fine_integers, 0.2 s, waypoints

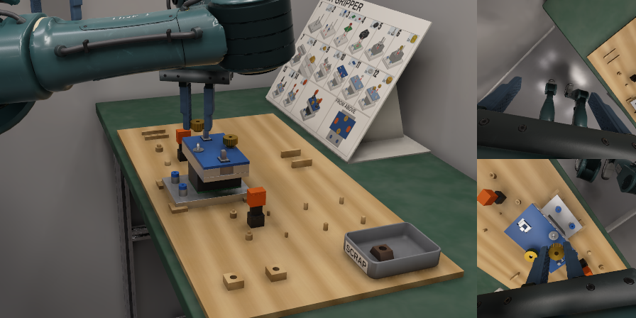R 409 -257 134, 1 0 -100, -45 89 0, 23. L 490 169 254, 0 0 -100, 0 -100 0, 110. Base. Camera -336 -853 484, 75 52 -40, 57 -82 1
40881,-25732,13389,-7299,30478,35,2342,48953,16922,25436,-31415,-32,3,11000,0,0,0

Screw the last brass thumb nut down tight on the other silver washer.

40842,-26006,13483,-8704,30108,-70,1565,48946,16924,25465,-31417,-29,-3,11000,1,3,-1
